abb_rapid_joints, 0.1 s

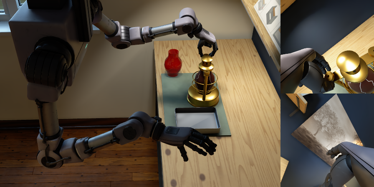R joints -11 2 130 156 42 -163, 505 -220 301, 65 -25 -72, 72 -12 69, 96, tips 15 -12 123, 26 105 124, 5 106 125, -16 106 122, -40 102 103. L joints 16 36 92 31 -71 7, 553 496 233, -1 0 -100, -99 -11 1, 26, tips 15 -27 124, 22 -67 125, 5 -68 125, -12 -42 58, -27 -39 53. Torso joints 571. Base. Camera 430 -1086 1230, -10 78 -62, 99 11 -2
T_ROB_R: MoveAbsJ [-10.9,2.4,130.4,156.0,42.3,-162.6], vmax, fine, tool0;
T_ROB_R: g_MoveTo 96.0;
T_ROB_R: Set_thumb [15.0,-12.0,123.1];
T_ROB_R: Set_index [25.9,105.4,124.4];
T_ROB_R: Set_middle [5.0,106.3,125.3];
T_ROB_R: Set_ring [-16.1,106.2,121.7];
T_ROB_R: Set_little [-39.7,102.0,103.2];
T_ROB_L: MoveAbsJ [16.3,35.8,91.6,31.5,-71.2,7.0], vmax, fine, tool0;
T_ROB_L: g_MoveTo 25.9;
T_ROB_L: Set_thumb [14.9,-26.5,124.4];
T_ROB_L: Set_index [22.3,-66.8,124.9];
T_ROB_L: Set_middle [5.0,-68.1,124.9];
T_ROB_L: Set_ring [-11.6,-41.6,58.2];
T_ROB_L: Set_little [-27.5,-39.0,53.3];
Set_torso [571.4];
Set_base [0.0,0.0,0.0];

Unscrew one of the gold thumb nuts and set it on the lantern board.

T_ROB_R: MoveAbsJ [-10.8,2.3,130.3,155.9,42.3,-162.6], vmax, fine, tool0;
T_ROB_L: MoveAbsJ [21.3,41.0,83.3,56.9,-73.3,-28.1], vmax, fine, tool0;
T_ROB_L: g_MoveTo 25.2;
T_ROB_L: Set_thumb [14.9,-26.8,123.9];
T_ROB_L: Set_index [22.1,-66.9,124.9];
T_ROB_L: Set_middle [5.0,-67.0,124.9];
T_ROB_L: Set_ring [-11.6,-41.5,58.2];
Set_base [0.1,0.0,0.0];
